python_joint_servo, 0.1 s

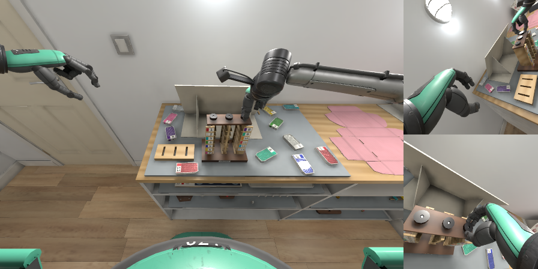R joints 99 53 -93 121 57 -87 87, 474 -155 230, 0 1 -100, 95 -30 0, 19, tips 14 33 124, 24 67 125, 6 67 125, -10 41 58, -21 40 53. L joints 97 94 -81 108 121 -52 -32, 466 342 336, 26 -22 -94, -71 61 -34, 42, tips 15 -18 125, 24 -76 126, 6 -76 125, -10 -40 66, -21 -39 60. Torso joints 332. Base. Head 0 45. Camera 101 0 538, 67 0 -74, 0 -100 0
right.servo_j([1.724, 0.920, -1.625, 2.119, 1.001, -1.514, 1.525])
right.gripper.move(0.019)
right.move_thumb(0.014, 0.033, 0.124)
right.move_index(0.024, 0.067, 0.125)
right.move_middle(0.006, 0.067, 0.125)
right.move_ring(-0.010, 0.041, 0.058)
right.move_little(-0.021, 0.040, 0.053)
left.servo_j([1.697, 1.633, -1.419, 1.891, 2.108, -0.900, -0.561])
left.gripper.move(0.042)
left.move_thumb(0.015, -0.018, 0.125)
left.move_index(0.024, -0.076, 0.126)
left.move_middle(0.006, -0.076, 0.125)
left.move_ring(-0.010, -0.040, 0.066)
left.move_little(-0.021, -0.039, 0.060)
torso.move(0.332)
base.move(0.000, 0.000, 0.000)
head.move(0.001, 0.785)

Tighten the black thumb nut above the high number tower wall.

right.servo_j([1.719, 0.873, -1.620, 2.093, 1.002, -1.606, 1.639])
right.gripper.move(0.004)
right.move_thumb(0.017, 0.043, 0.121)
right.move_index(0.023, 0.062, 0.124)
right.move_middle(0.006, 0.064, 0.124)
right.move_ring(-0.010, 0.041, 0.057)
right.move_little(-0.021, 0.041, 0.052)
left.servo_j([1.697, 1.633, -1.419, 1.895, 2.106, -0.899, -0.557])
left.move_middle(0.006, -0.075, 0.125)
left.move_little(-0.021, -0.040, 0.059)
